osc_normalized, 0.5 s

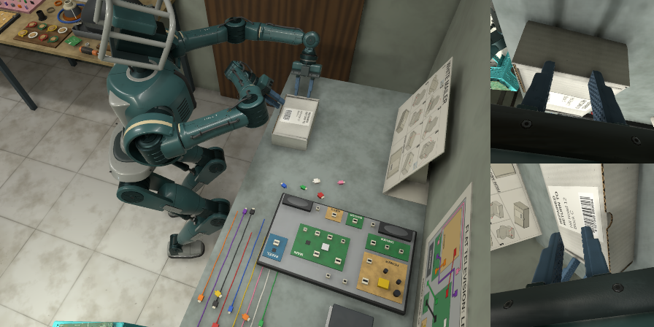R 467 52 839, 73 -30 -61, -56 23 -80, 22. L 575 131 794, -22 -50 -84, 91 -41 0, 40. Base. Camera 305 -946 1876, 0 58 -81, 99 -11 -7

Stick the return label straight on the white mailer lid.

[0.309, -0.138, -0.030, 0.077, 0.182, -0.012, 0.97, 0.000, 0.000, 0.000, 0.000, 0.000, 0.000, 0.27, 0.000, 0.000, 0.000]
